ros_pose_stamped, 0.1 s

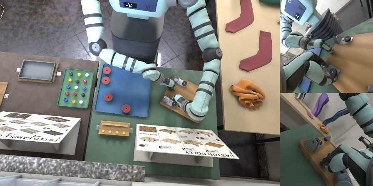R 423 245 26, 6 26 -96, 20 94 27, 0, tips 11 41 101, 19 38 104, 2 42 104. L 520 281 62, 0 0 -100, 71 70 1, 19, tips 14 -17 105, 12 -61 105, 5 -36 61. Base. Camera 841 56 1065, -33 2 -94, -13 99 6
right_pose: {position: {x: 0.4228, y: 0.2453, z: 0.0258}, orientation: {x: 0.106, y: 0.985, z: 0.136, w: 0.018}}
right_gripper: {position: 0.0000}
right_thumb: {thumb_x: 0.0109, thumb_y: 0.0411, thumb_z: 0.1012}
right_index: {index_x: 0.0195, index_y: 0.0378, index_z: 0.1040}
right_middle: {middle_x: 0.0023, middle_y: 0.0417, middle_z: 0.1038}
left_pose: {position: {x: 0.5197, y: 0.2814, z: 0.0617}, orientation: {x: 0.387, y: 0.922, z: 0.002, w: 0.001}}
left_gripper: {position: 0.0187}
left_thumb: {thumb_x: 0.0137, thumb_y: -0.0172, thumb_z: 0.1048}
left_index: {index_x: 0.0124, index_y: -0.0607, index_z: 0.1054}
left_middle: {middle_x: 0.0053, middle_y: -0.0363, middle_z: 0.0607}
base: {forward: 0.0000, left: 0.0000, turn_left: 0.000}

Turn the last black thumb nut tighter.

right_pose: {position: {x: 0.4235, y: 0.2432, z: 0.0135}, orientation: {x: 0.107, y: 0.986, z: 0.129, w: 0.015}}
right_thumb: {thumb_x: 0.0097, thumb_y: 0.0369, thumb_z: 0.1026}
right_index: {index_x: 0.0200, index_y: 0.0392, index_z: 0.1046}
right_middle: {middle_x: 0.0024, middle_y: 0.0412, middle_z: 0.1058}
left_pose: {position: {x: 0.5229, y: 0.2885, z: 0.0634}, orientation: {x: 0.274, y: 0.962, z: 0.000, w: -0.001}}
left_gripper: {position: 0.0182}
left_thumb: {thumb_x: 0.0128, thumb_y: -0.0175, thumb_z: 0.1046}
left_index: {index_x: 0.0123, index_y: -0.0599, index_z: 0.1049}
left_middle: {middle_x: 0.0053, middle_y: -0.0363, middle_z: 0.0620}
